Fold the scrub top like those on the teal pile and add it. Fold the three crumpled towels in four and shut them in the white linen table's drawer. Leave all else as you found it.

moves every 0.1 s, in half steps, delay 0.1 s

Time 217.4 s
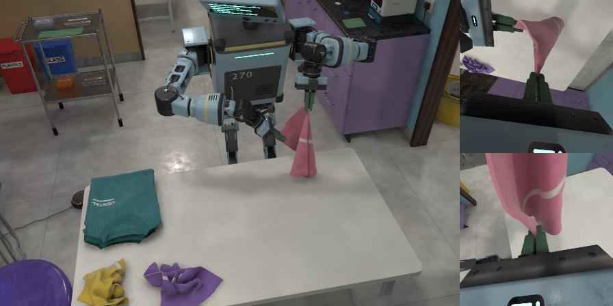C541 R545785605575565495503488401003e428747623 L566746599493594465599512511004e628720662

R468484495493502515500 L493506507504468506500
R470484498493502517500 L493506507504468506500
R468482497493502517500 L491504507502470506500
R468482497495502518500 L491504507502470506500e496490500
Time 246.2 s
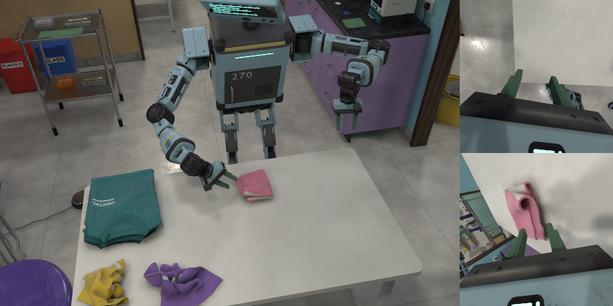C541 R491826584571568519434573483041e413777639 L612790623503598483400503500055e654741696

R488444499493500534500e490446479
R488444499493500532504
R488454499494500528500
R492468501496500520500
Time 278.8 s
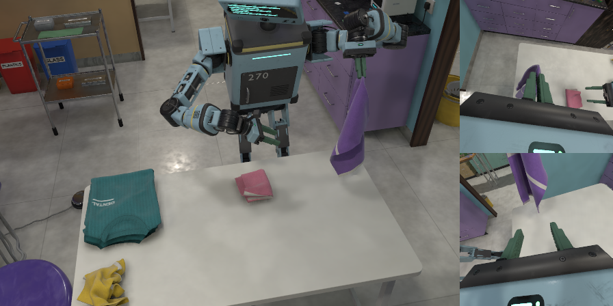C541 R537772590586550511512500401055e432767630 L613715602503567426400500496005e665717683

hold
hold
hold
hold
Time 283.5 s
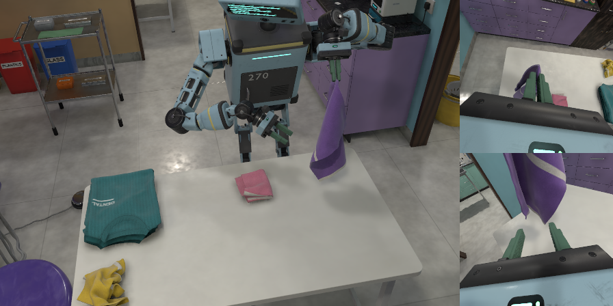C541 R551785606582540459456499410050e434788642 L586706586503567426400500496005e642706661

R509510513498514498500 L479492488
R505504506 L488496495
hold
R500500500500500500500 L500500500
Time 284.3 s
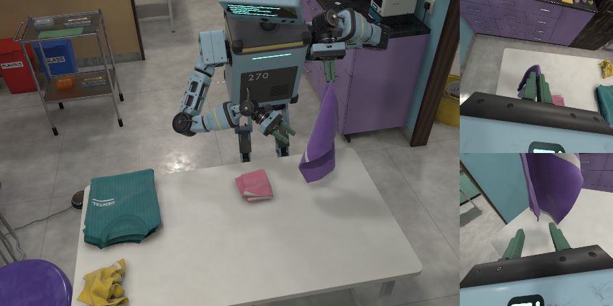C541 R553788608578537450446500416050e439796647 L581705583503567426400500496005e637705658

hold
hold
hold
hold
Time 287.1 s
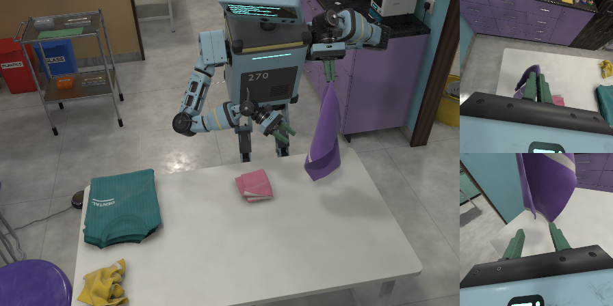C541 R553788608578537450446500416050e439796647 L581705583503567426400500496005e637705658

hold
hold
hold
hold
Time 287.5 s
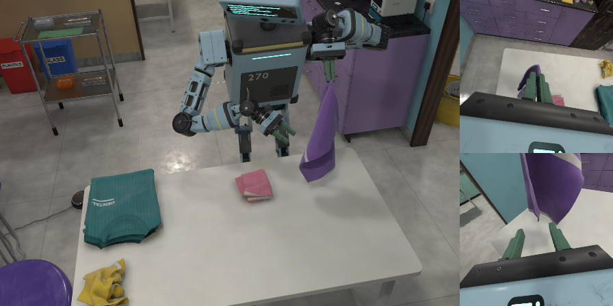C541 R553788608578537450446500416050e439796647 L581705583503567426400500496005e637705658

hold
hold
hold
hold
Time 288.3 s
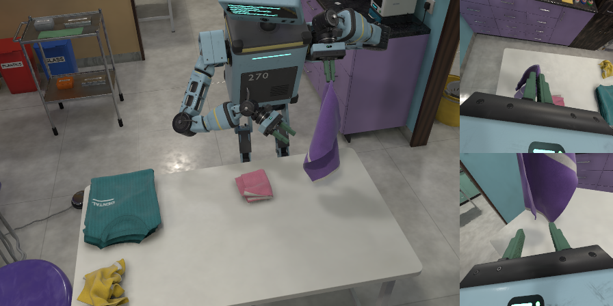C541 R553788608578537450446500416050e439796647 L581705583503567426400500496005e637705658

hold
hold
hold
hold
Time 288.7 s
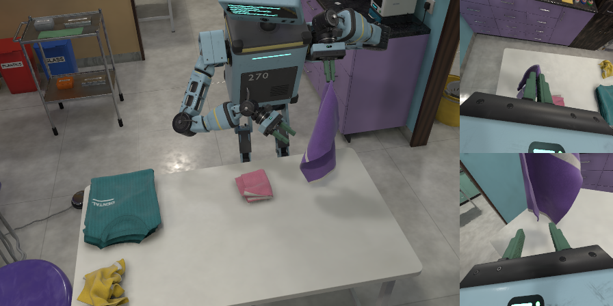C541 R553788608578537450446500416050e439796647 L581705583503567426400500496005e637705658

hold
hold
hold
hold
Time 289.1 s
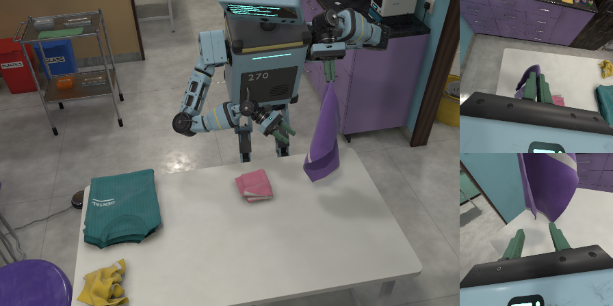C541 R553788608578537450446500416050e439796647 L581705583503567426400500496005e637705658

hold
hold
hold
hold
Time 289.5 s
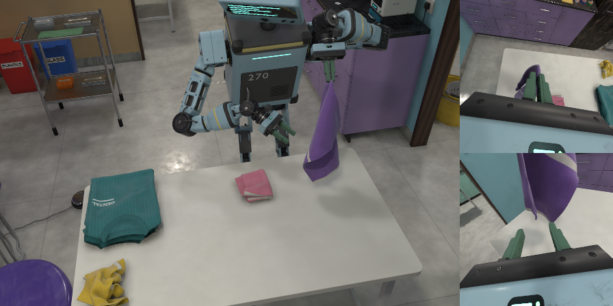C541 R553788608578537450446500416050e439796647 L581705583503567426400500496005e637705658

hold
hold
hold
hold
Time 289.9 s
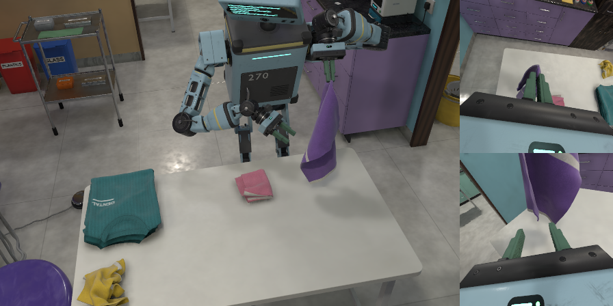C541 R553788608578537450446500416050e439796647 L581705583503567426400500496005e637705658

hold
hold
hold
hold
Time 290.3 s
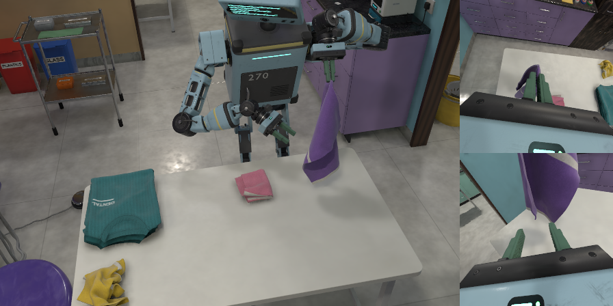C541 R553788608578537450446500416050e439796647 L581705583503567426400500496005e637705658

hold
hold
hold
hold
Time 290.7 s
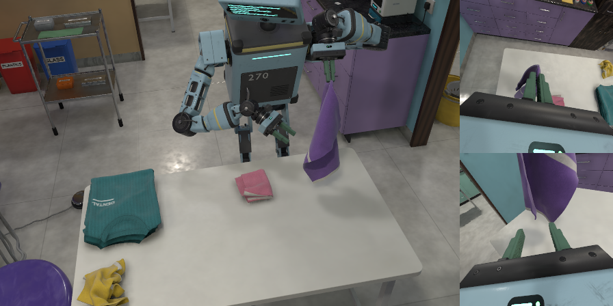C541 R553788608578537450446500416050e439796647 L581705583503567426400500496005e637705658

hold
hold
hold
hold
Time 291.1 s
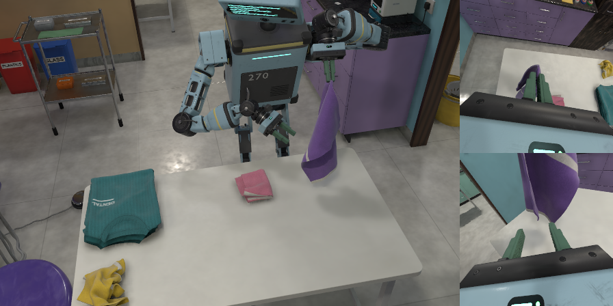C541 R553788608578537450446500416050e439796647 L581705583503567426400500496005e637705658

hold
hold
hold
hold
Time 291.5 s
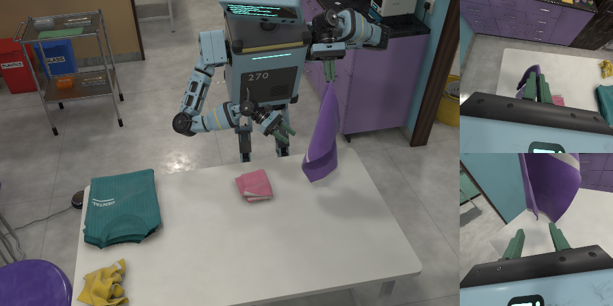C541 R553788608578537450446500416050e439796647 L581705583503567426400500496005e637705658

hold
hold
hold
hold
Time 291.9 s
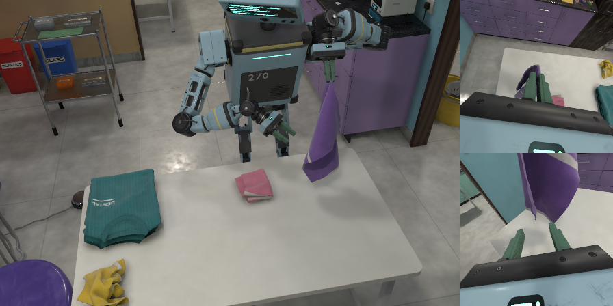C541 R553788608578537450446500416050e439796647 L581705583503567426400500496005e637705658

hold
hold
hold
hold
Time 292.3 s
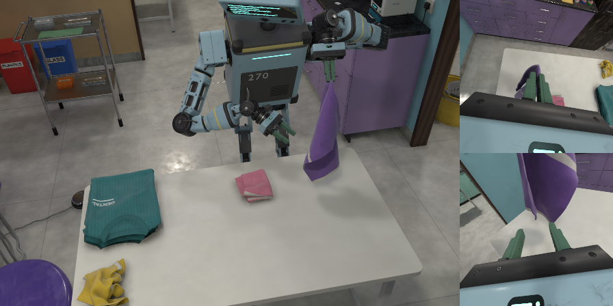C541 R553788608578537450446500416050e439796647 L581705583503567426400500496005e637705658

hold
hold
hold
hold
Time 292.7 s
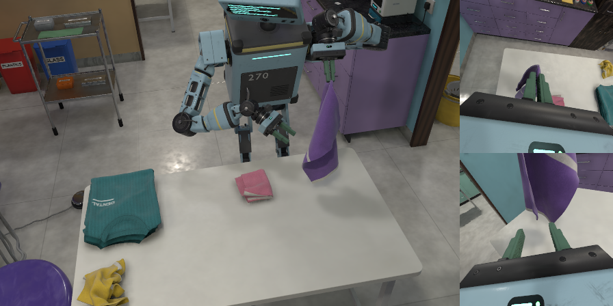C541 R553788608578537450446500416050e439796647 L581705583503567426400500496005e637705658

hold
hold
hold
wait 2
R508506495500498500500
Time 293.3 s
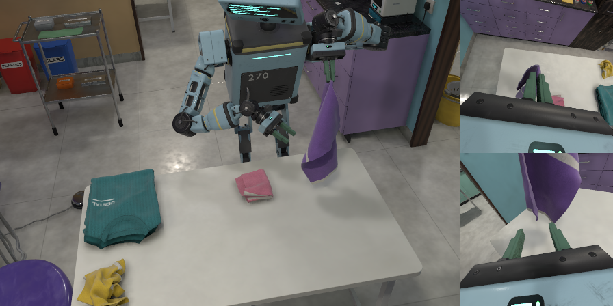C541 R553788608578537450446500416050e439796647 L581705583503567426400500496005e637705658

R519512487500496500500
R532518480500494500500e519494484
R540522477500492500500
R542524475500490500500
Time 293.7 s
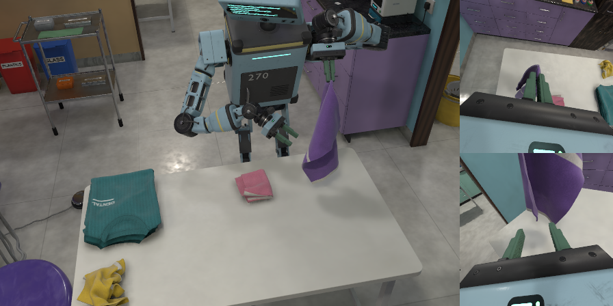C541 R557790606580537452449500414050e442795645 L581705583503567426400500496005e637705658

R542526475500490500503
R544522473500492500500
R546522476500496500497
R544520475500498500500
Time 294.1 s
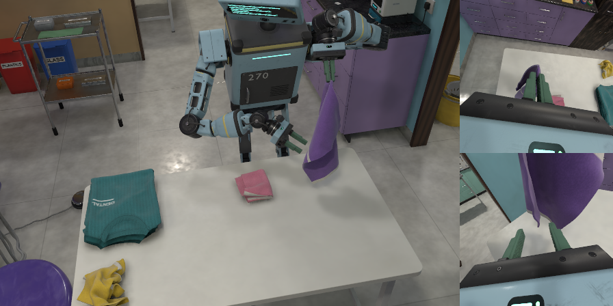C541 R567795601583537458455500411050e449794641 L581705583503567426400500496005e637705658

R544522477
R536516481
R525512488
R513506493
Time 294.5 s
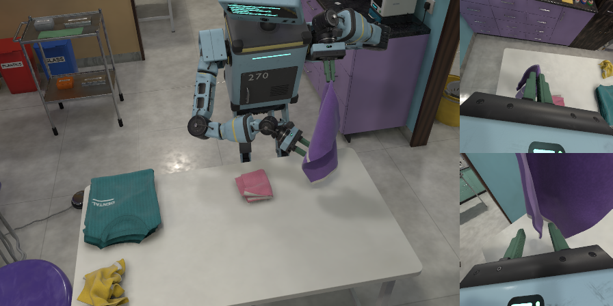C541 R576799596583537459456500410047e457795639 L581705583503567426400500496005e637705658

R504502498
R500500500500500500503
hold
R500500500500500500496
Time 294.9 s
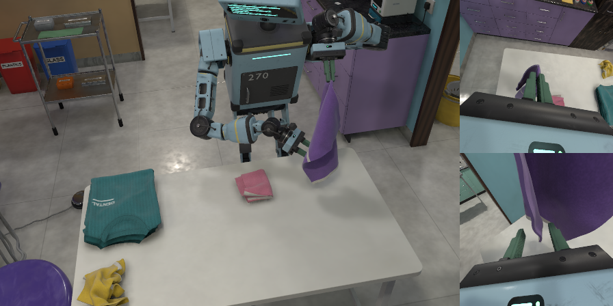C541 R578800595583537459456500410051e459795639 L581705583503567426400500496005e637705658

hold
hold
R502502498500500500497
R504506498500500500492
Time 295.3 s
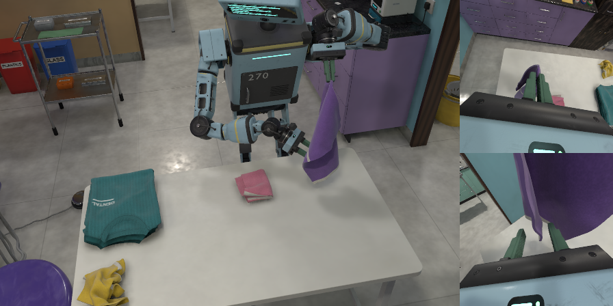C541 R578800595583537459456500410047e459795639 L581705583503567426400500496005e637705658

R506508496
R508510495500500500486
R508508497
R506504498
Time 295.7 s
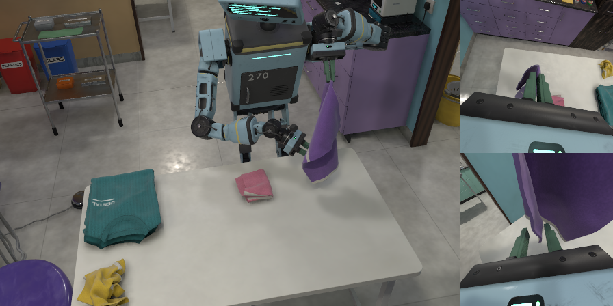C541 R579801594583537459456500410025e461795639 L581705583503567426400500496005e637705658

hold
R500500500
R500500500500500500485
hold
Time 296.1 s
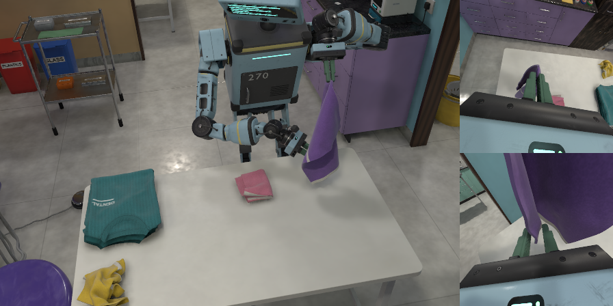C541 R580802594583537459456500410025e461795639 L581705583503567426400500496005e637705658

hold
hold
hold
hold
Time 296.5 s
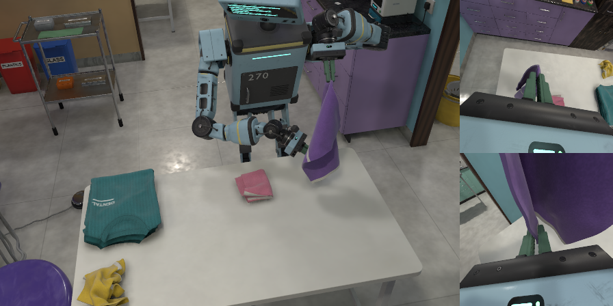C541 R580802594583537459456500410009e461795639 L581705583503567426400500496005e637705658

hold
hold
hold
hold
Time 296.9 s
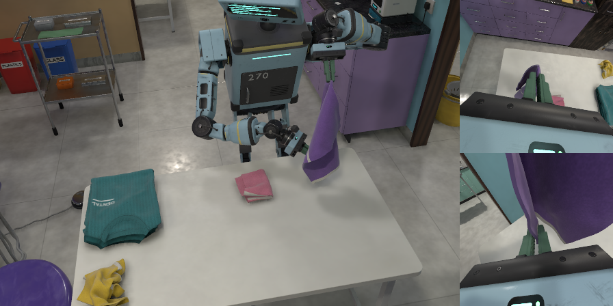C541 R580802594583537459456500410009e461795639 L581705583503567426400500496005e637705658

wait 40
R500500500500500500495
hold
hold
hold
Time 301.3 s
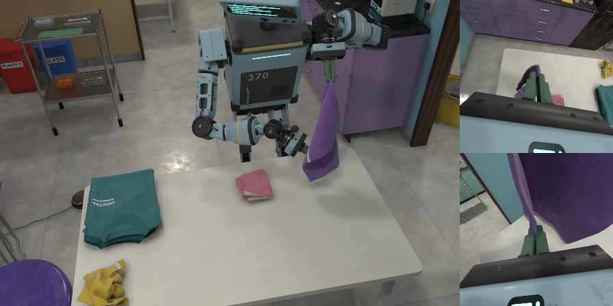C541 R580802594583537459456500410004e461795639 L581705583503567426400500496005e637705658

hold
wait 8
R488488497500500506500 L511498509502506496500
R476476494499498512500 L525498518505512492500
R465460491499494518500 L540498529505516488500
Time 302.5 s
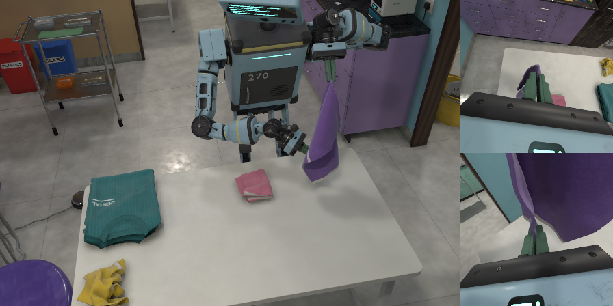C541 R578800594582539459456498410004e461795638 L583705584502568427400502499005e638705659

R457452488498494522500 L549502536507522485500
R451446486498492526500 L555500541509524483500e547504536
R451446488500492526500e482450476 L557500541511526483500e543502538
R456446496500492526500e475430464 L553502538511526483500
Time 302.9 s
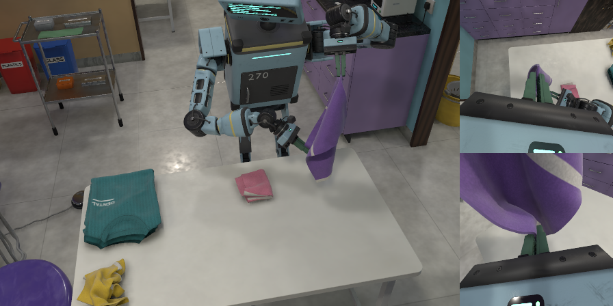C541 R569790591577552462461489408004e455782630 L593704592499572430402513515005e647706665

R461458507500494526500e477426460 L552512532512524481500
R463450507496494526500 L548508530509524483500
R467454513498492526500 L546508530509526483500
R469456516498492526500 L546512530509526483500
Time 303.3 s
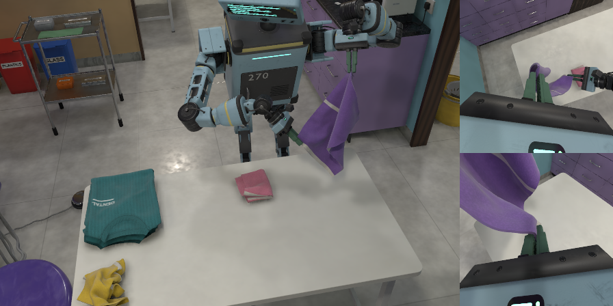C541 R561780592567565464469481407004e451769624 L603707599496577437409523535005e654708672

R469456516498494526500 L546514528509524483500
R470458518498494526500 L544520528509524483500
R472460520500492526500 L542528529509524483500e526512528
R476466520500492526500 L538538529511526483500e526516528
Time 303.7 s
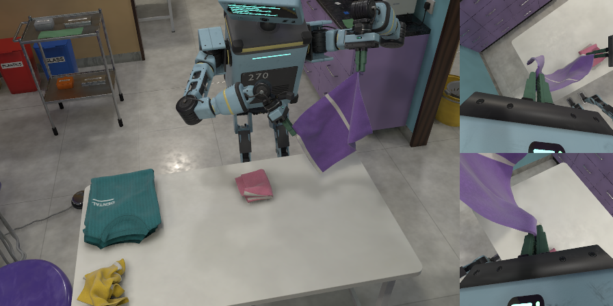C541 R554771596556576466478474406004e450757620 L613710606495582443421531553005e660712677

R478468520498492526500 L532546531509526483500e524522526
R480474522498492526500 L530556530512524481500e526526528
R480470524498494526500 L530554530510524481500
R478470524498494526500 L530552530509526483500
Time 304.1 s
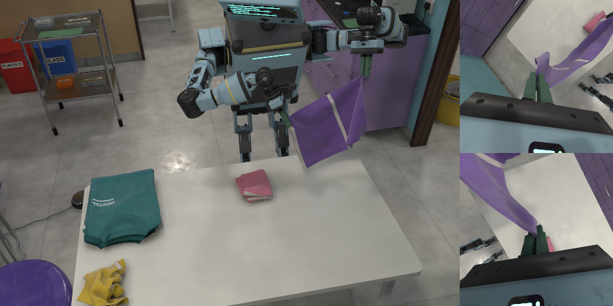C541 R549765601542585467489469405004e453747618 L620721612496587451437536569005e665716684

R478472524498492526500 L529554532511526483500
R484480525498492524500 L523560532511524483500
R488488525498494524500 L518568530509522485500
R492490525498494524500e526462496 L514574529509522485500
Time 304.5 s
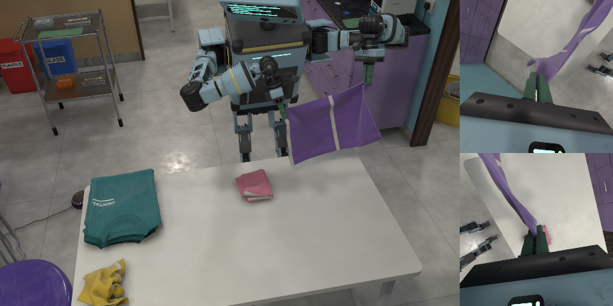C541 R545760605530590467498466406004e457739616 L625731618499590457454538580005e670722690

R494492528500492524500e524452500 L512576531509524485500
R494492528500494524500e522444502 L510576531509524485500
R494492526498494524500e520442504 L510572531507522485500
R494496522499494518500e516454505 L508560525507518487500
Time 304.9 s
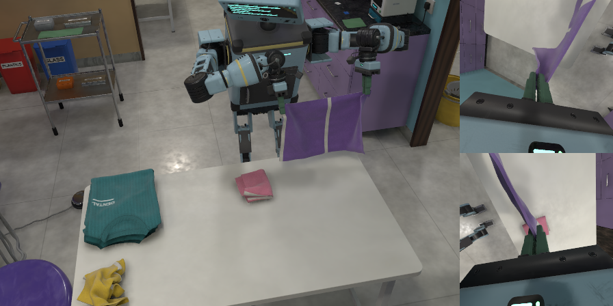C541 R543758612513593467510466407004e462729616 L627750625503593464475536590005e673728697

R495494516499496512500e511462507 L507540517505514490500
R495498508499498508500 L503522508
L502510504502502498500
L500500500
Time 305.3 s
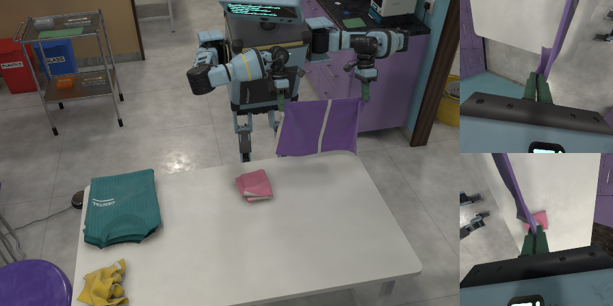C541 R542757615505594466516466407004e465721617 L628757629506594466484534593005e674731701

hold
hold
hold
hold
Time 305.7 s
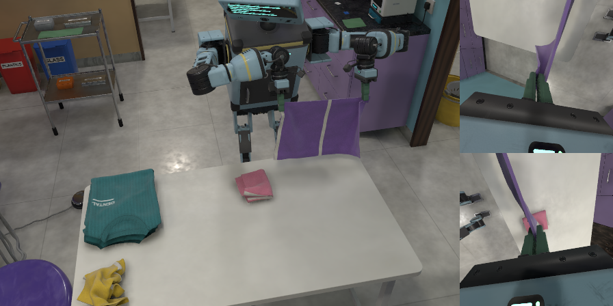C541 R542757614505594466516466407004e465721617 L628757629506594466484534593005e674731700

hold
hold
hold
hold
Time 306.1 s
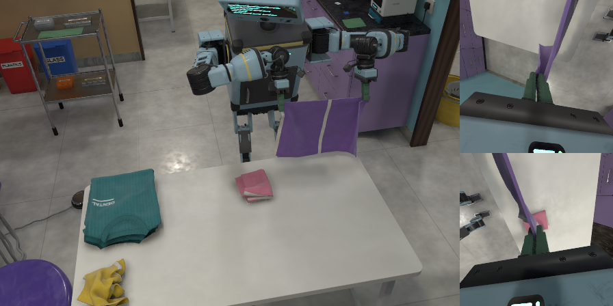C541 R542757614506594466516466407004e465721617 L628757629506594466484534593005e674731700

hold
hold
hold
hold
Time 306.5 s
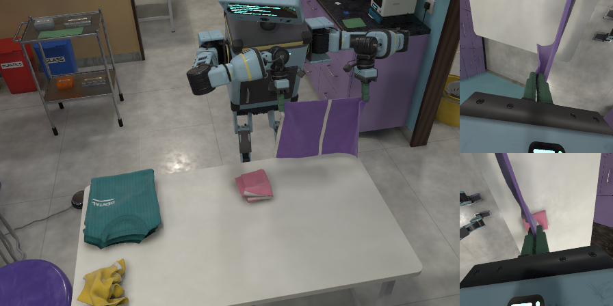C541 R542757614506594466516466407004e465721617 L628757629506594466484534593005e674731700

hold
hold
hold
hold
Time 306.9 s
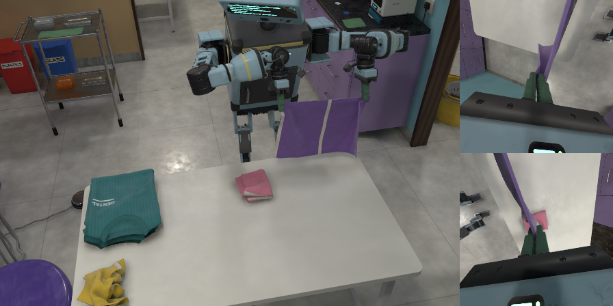C541 R542757614506594466515466407004e465721617 L628757629506594466484534593005e674731700

hold
hold
hold
hold
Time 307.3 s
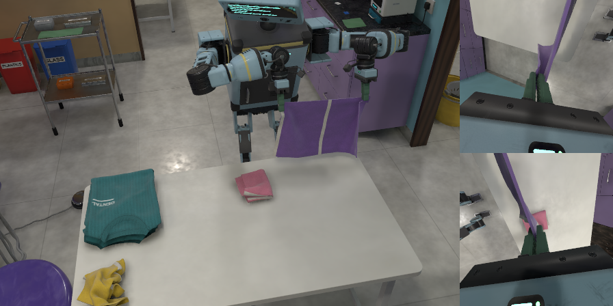C541 R542757614506594466516466407004e465721617 L628757629506594466484534593005e674731700

hold
hold
hold
hold
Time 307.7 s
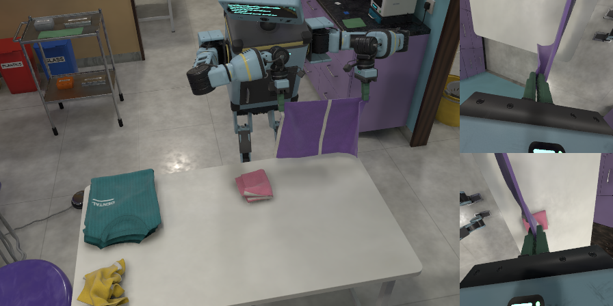C541 R542757614506594466516466407004e465721617 L628757629506594466484534593005e674731700

hold
hold
hold
hold
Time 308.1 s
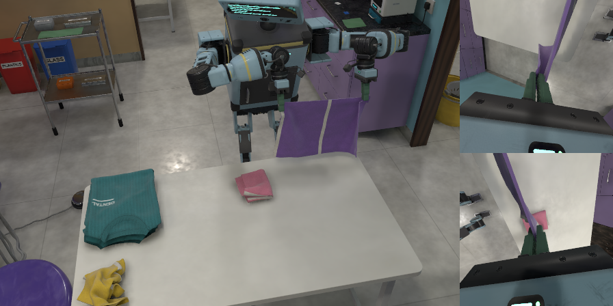C541 R542757614506594466516466407004e465721617 L628757629506594466484534593005e674731700

hold
hold
hold
hold
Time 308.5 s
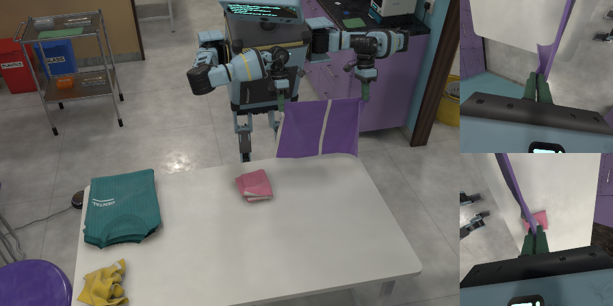C541 R542757614506594466516466407004e465721617 L628757629506594466484534593005e674731700

hold
hold
hold
hold
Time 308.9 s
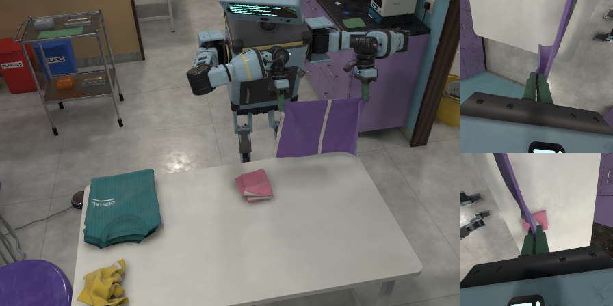C541 R542757614506594466516466407004e465721617 L628757629506594466484534593005e674731700

hold
hold
hold
hold
